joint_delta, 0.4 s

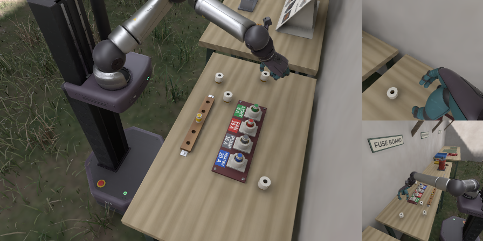R joints -61 65 -81 86 98 66 -30, 618 257 135, -15 35 -92, 99 13 -11, 52, tips 15 14 125, 23 80 125, 6 81 125, -10 40 66, -21 39 59. Torso joints 655. Base. Camera 583 -614 848, -22 57 -79, 93 37 0

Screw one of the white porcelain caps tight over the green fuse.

R522568530294431577248501t500499499i501500500m500500500r500500500l500500501
